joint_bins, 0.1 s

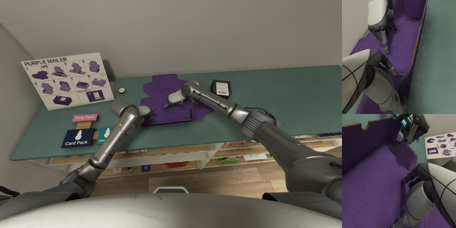R joints 45 24 -52 77 73 -56 -59, 658 -16 13, 21 4 -98, -13 99 2, 75, tips 9 -11 133, 16 113 134, 7 47 80, -11 43 72. L joints 10 19 -27 114 25 -81 -3, 527 142 34, -6 6 -100, -75 65 9, 30, tips 14 -19 122, 16 -82 124, 7 -47 80, -11 -43 72. Torso joints 866. Base. Head 0 55. Camera 123 1 704, 57 0 -82, 0 -100 0

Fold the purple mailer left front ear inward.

128 128 128 128 128 128 128 148 129 128 129 128 128 128 128 128 128 128 128 128 134 131 128 124 140 130 117 72 128 128 128 128 128 128 128 128 128 128 128 128 128 128 128 128 128 128
